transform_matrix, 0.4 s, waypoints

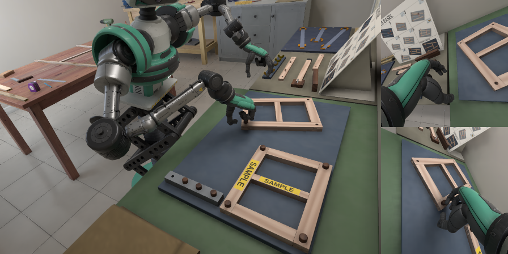R 452 -153 46, 0 0 -100, 76 65 0, 13, tips 17 27 106, 17 67 108, 6 44 73, -10 40 62, -21 39 57. L 460 164 92, 4 -18 -98, -98 -18 -1, 64, tips 15 -7 124, 24 -86 125, 7 -86 125, -10 -41 66, -21 -39 60. Base. Camera 604 -828 519, -38 73 -56, 92 37 -13
right matrix: -0.650 0.760 0.003 0.452 0.760 0.650 -0.004 -0.153 -0.005 0.000 -1.000 0.046; gripper: 0.013; thumb: 0.017 0.027 0.106; index: 0.017 0.067 0.108; middle: 0.006 0.044 0.073; ring: -0.010 0.040 0.062; little: -0.021 0.039 0.057
left matrix: 0.172 -0.984 0.041 0.460 -0.968 -0.176 -0.178 0.164 0.183 -0.009 -0.983 0.092; gripper: 0.064; thumb: 0.015 -0.007 0.124; index: 0.024 -0.086 0.125; middle: 0.007 -0.086 0.125; ring: -0.010 -0.041 0.066; little: -0.021 -0.039 0.060
base: 0.000 0.000 0.000

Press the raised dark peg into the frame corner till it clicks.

right matrix: -0.650 0.760 0.002 0.452 0.760 0.650 -0.005 -0.154 -0.005 -0.001 -1.000 0.032; gripper: 0.014; thumb: 0.016 0.026 0.107; middle: 0.006 0.044 0.074; ring: -0.010 0.040 0.065; little: -0.021 0.039 0.059
left matrix: 0.171 -0.984 0.041 0.460 -0.968 -0.176 -0.178 0.164 0.183 -0.010 -0.983 0.092; thumb: 0.016 -0.007 0.124; ring: -0.010 -0.041 0.067; little: -0.021 -0.039 0.059
